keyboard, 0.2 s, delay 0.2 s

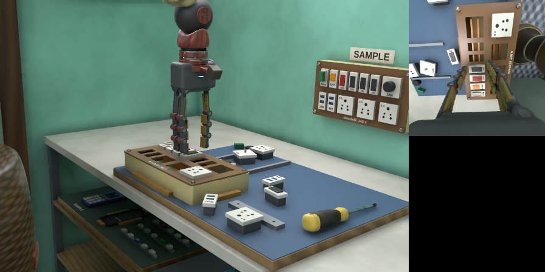R -20 278 1033, 1 100 0, -80 1 -60, 52. Camera 380, 1 25 97, 100 -2 0

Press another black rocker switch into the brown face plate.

> d16 f1 w5 e16 z3
